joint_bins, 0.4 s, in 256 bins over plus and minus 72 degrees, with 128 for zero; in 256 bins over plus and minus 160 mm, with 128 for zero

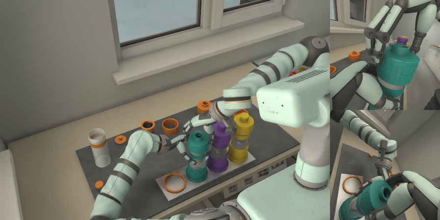R joints 121 45 -84 122 -121 67 -130, 387 60 197, 0 0 -100, 71 71 0, 62, tips 12 2 104, 18 77 106, 3 76 106. L joints 48 53 -35 111 135 -72 35, 389 62 123, -65 -51 -56, -61 79 0, 52, tips 12 -6 105, 18 -70 105, 4 -71 105. Torso joints 220. Base. Camera -157 447 886, 68 -34 -65, -46 -89 -3

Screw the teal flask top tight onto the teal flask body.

147 105 119 117 121 179 189 138 130 148 124 127 114 127 128 120 127 128 128 128 128 128 128 128 119 128 128 128 128 128 128 128 128 128 128 128 128 128
